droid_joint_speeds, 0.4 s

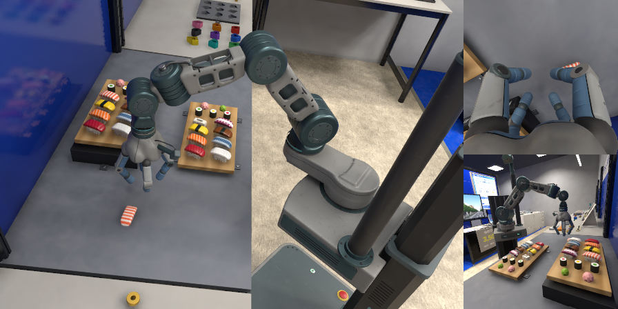R joints -6 -51 36 82 0 63 -3, 473 396 890, 0 0 -100, 51 86 0, 56, tips 0 -38 157, 37 0 157, 0 38 157, -38 0 158. Torso joints 550. Base. Camera -125 830 1660, 44 -60 -67, -72 -68 13

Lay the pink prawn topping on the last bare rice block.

[-0.19, -0.01, 0.40, -0.47, 0.03, 0.07, -0.49, 0.65, 0.000, 0.000, 0.000, 0.000, 0.000, 0.000, 0.000, 0.000, 0.000, 0.000, 0.000, 0.000, 0.004, 0.000, 0.000, 0.000]
